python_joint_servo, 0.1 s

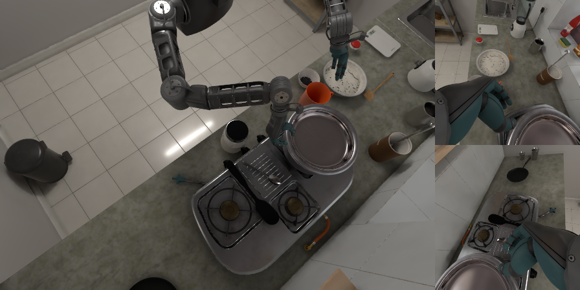R joints 84 36 -68 83 -122 93 -27, 699 -197 387, 57 46 -68, -2 -82 -57, 28, tips 15 25 125, 24 68 125, 7 68 125, -10 40 66. L joints 90 39 -76 92 -115 93 -21, 663 179 395, 56 -46 -69, 1 -83 56, 28, tips 15 -25 125, 24 -68 125, 6 -68 125, -10 -40 66. Torso joints 466. Base. Camera 704 -691 1256, -18 29 -94, 69 72 9
right.servo_j([1.460, 0.623, -1.185, 1.456, -2.125, 1.626, -0.477])
right.gripper.move(0.028)
right.move_thumb(0.015, 0.025, 0.125)
right.move_index(0.024, 0.068, 0.125)
right.move_middle(0.007, 0.068, 0.125)
right.move_ring(-0.010, 0.040, 0.066)
left.servo_j([1.565, 0.682, -1.320, 1.598, -2.012, 1.626, -0.363])
left.gripper.move(0.028)
left.move_thumb(0.015, -0.025, 0.125)
left.move_index(0.024, -0.068, 0.125)
left.move_middle(0.006, -0.068, 0.125)
left.move_ring(-0.010, -0.040, 0.066)
torso.move(0.466)
base.move(0.000, 0.000, 0.000)

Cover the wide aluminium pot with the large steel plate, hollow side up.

right.servo_j([1.450, 0.714, -1.161, 1.595, -2.088, 1.672, -0.444])
right.move_index(0.024, 0.069, 0.125)
right.move_middle(0.006, 0.068, 0.125)
left.move_index(0.023, -0.069, 0.125)
left.move_middle(0.006, -0.069, 0.125)
left.move_ring(-0.010, -0.040, 0.065)
